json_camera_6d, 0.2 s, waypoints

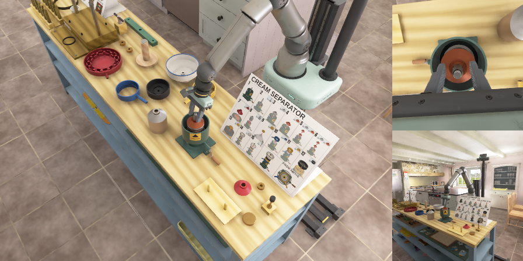R -5 -63 1370, -20 72 67, -62 -62 48, 41. Base. Camera 2049, 0 -60 -80
{"arm": {"position": [-0.005, -0.063, 1.370], "rotation": [-0.757, 0.320, -0.570, -0.622, -0.621, 0.477], "gripper": 0.041}, "base": [0.000, 0.000, 0.000]}

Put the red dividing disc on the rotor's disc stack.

{"arm": {"position": [0.002, -0.080, 1.334], "rotation": [-0.757, 0.320, -0.570, -0.622, -0.621, 0.477], "gripper": 0.041}, "base": [0.000, 0.000, 0.000]}
